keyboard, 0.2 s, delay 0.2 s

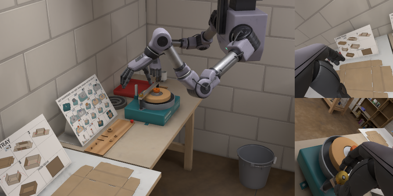R 58 1015 2437, 0 100 0, 9 0 -100, 33, tips 15 22 124, 23 71 125, 5 71 125, -11 40 66, -27 38 59. L -52 675 1576, 0 100 0, 99 0 12, 96, tips 15 12 123, 26 -105 124, 5 -106 125, -16 -106 122, -40 -102 103. Base. Camera 1202, -1 43 90, 100 1 0

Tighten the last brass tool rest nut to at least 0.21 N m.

R> x7 thumb 1 6 0 index 0 -5 0 middle 0 -4 0
